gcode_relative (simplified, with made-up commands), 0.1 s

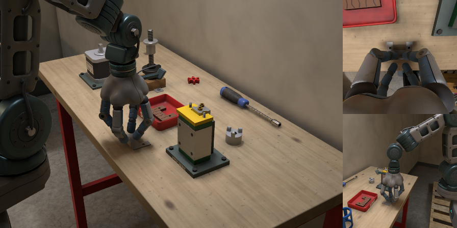R 492 165 854, 0 0 -100, -72 -70 0, 26, tips 0 -23 158, 22 0 157, 0 22 157, -22 0 157. Camera 147 -634 1396, 44 75 -50, 86 -51 -1

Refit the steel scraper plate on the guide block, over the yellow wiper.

G91 G1 X0.1 Y0.0 Z-3.4 A0.0 B0.0 C0.0 S26.4
